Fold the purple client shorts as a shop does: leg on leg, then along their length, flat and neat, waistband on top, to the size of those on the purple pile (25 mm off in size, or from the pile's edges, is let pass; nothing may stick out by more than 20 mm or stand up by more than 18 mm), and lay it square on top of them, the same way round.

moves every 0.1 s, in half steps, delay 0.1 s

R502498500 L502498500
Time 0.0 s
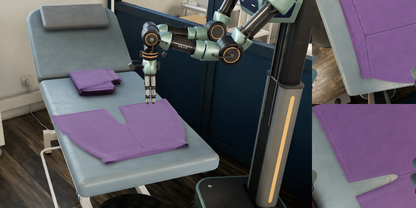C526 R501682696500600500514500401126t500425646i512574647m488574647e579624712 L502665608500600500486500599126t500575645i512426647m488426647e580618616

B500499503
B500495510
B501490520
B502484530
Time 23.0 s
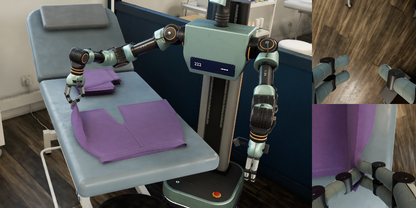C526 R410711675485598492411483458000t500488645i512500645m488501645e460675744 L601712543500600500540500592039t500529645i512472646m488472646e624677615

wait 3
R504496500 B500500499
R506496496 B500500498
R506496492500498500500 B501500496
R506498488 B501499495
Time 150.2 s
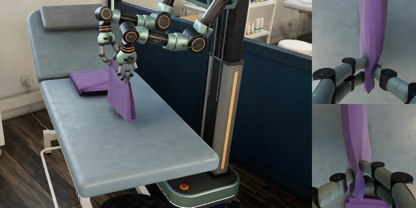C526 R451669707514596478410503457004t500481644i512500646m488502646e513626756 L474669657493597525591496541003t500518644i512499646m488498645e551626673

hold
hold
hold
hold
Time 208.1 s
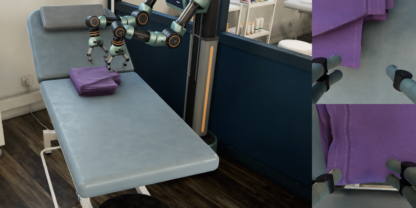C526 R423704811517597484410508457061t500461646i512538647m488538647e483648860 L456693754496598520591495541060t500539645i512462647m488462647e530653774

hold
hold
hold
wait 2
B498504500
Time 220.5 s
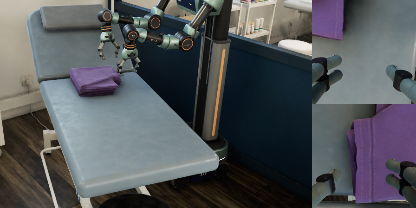C526 R441693804515596478410504457060t500461646i512537647m488538646e502651852 L473694743496598521591495541060t500539645i512462647m488462647e547653762

R494464504
R496480502
hold
hold
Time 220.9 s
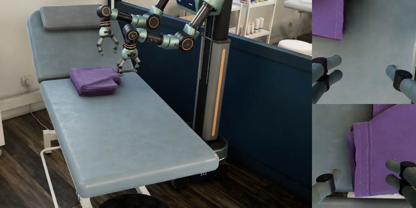C526 R439687804515596476410503457060t500461646i512537647m488538646e500650853 L473694743496598521591495541060t500539645i512462647m488462647e547653762

hold
R500490506498502504500t500492500i500509500m500508500 L504486498498498504500t500508500i500492500m500491500
R498480510498504506500t500483500i500517500m500516500 L506476494496498508500t500517500i500484500m500483500
R498476512496504508500t500476500i500524500m500523500 L508470492496498510500t500521500i500477500m500476500
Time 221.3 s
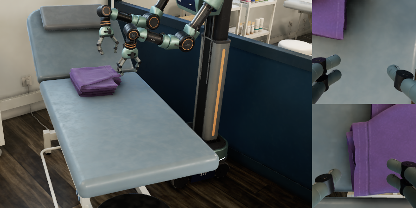C526 R439686804513596475410501457068t500457646i512542647m488542647e500650853 L473692742494598520591497542068t500543645i512458647m488458647e548653762

R498474512496502508500t500474499i500522500m500526500 L508470492496498510500t500527500i500478500m500478500
R496474514496502510500t500482500i500517500m500522499 L506470492496498510500i500482500m500482500
R496474514496502510500i500513499m500513499 L506470490496498510500t500511500i500487499m500487499
R496476514496502508500t500494500 L506470490496498508500t500506499i500492499
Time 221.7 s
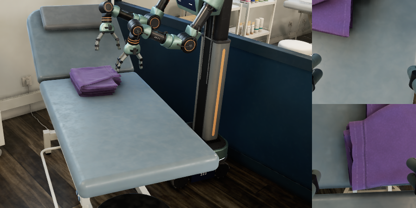C526 R438681807507596473409495459124t500429646i512568647m488571647e501651855 L474686741487598517590505543123t500572646i512432647m488431647e551655762

R496476514496502508500 L506470490496498508500t500503500
R496476516496504508500i500502500 L506470490496498510500
R496476516496504508500 L508470490496498510500
R496474516498502508500 L508470490496498510500
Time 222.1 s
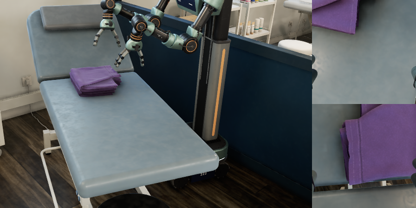C526 R436677810501595470408488462126t500425646i512574646m488574646e502653858 L475681738480597514589512544126t500576646i512426646m488426647e553656761

R498474516498502508500 L508470488496498508500
R496476518496502510500 L508470488496498508500
R496476520496502510500 L508470488496498510500
R498476520496502508500 L508470488496498510500
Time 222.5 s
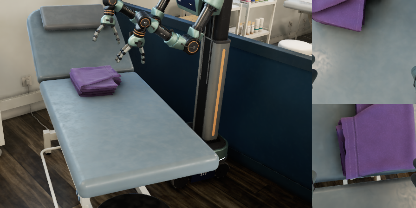C526 R435672813494594467409482463126t500425646i512574646m488574646e502654861 L476675736474596510587519545126t500575646i512426646m488426647e555656760

R500476520496504508500 L508472486496496508500
R499476522496504508500 L508470486496498508500
R499474524496504508500 L510470486496498510500
R501474526496502508500 L510470486496498510500
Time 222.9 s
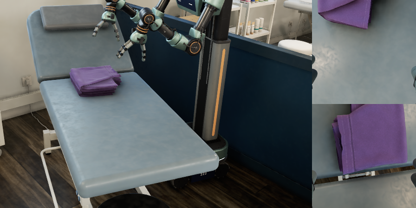C526 R434667817488593465409476466126t500425646i512574646m488574646e502655865 L477669733468594507585526545126t500575646i512426646m488426647e557657757

R501476526496502510500 L510472486496498508500
R503476526496502510500 L510470484496498508500
R503476526496502508500 L510470484496498508500
R503474528496502508500 L510470484496498510500
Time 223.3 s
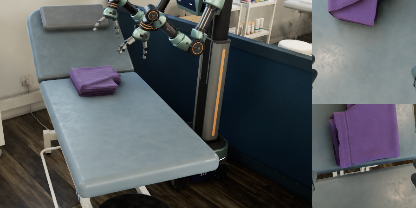C526 R434663822481591462410469468126t500425646i512574646m488574646e503656872 L479663730462592504583532546126t500575646i512426646m488426647e560657753

R501478528496504508500 L510472484496498508500
R502484518498502506500 L508482490498498506500
hold
hold
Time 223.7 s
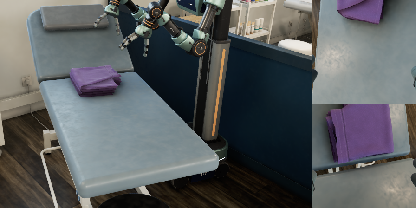C526 R434659826477589461411464470126t500425646i512574646m488574646e502656880 L481659727458591501580537546126t500575646i512426646m488426647e562656748

L500498500
hold
hold
hold
L502496500
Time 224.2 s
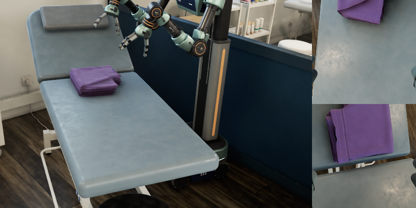C526 R434659826477589461411464470126t500425646i512574646m488574646e502656879 L480659727458591501580537546126t500575646i512426646m488426647e562656748

hold
R502498502
hold
hold
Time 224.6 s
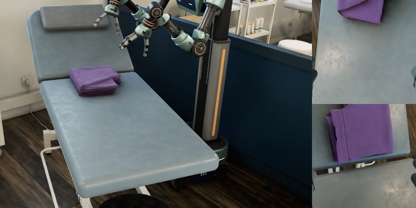C526 R434659826477589461411464470126t500425646i512574646m488574646e502656880 L480659727458591502581537546126t500575646i512426646m488426647e562656748

hold
hold
hold
hold
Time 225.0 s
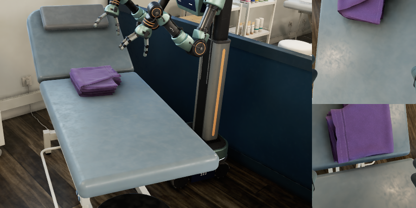C526 R434659826477589461411464470126t500425646i512574646m488574646e502656880 L480659727458591501580537546126t500575646i512426646m488426647e562656748

hold
hold
hold
hold
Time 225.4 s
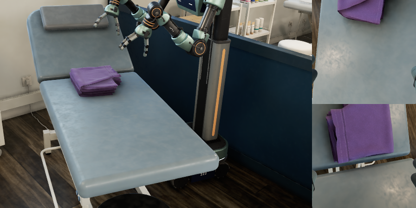C526 R434659826477589461411464470126t500425646i512574646m488574646e502656880 L480659727458591501580537546126t500575646i512426646m488426647e562656748

done
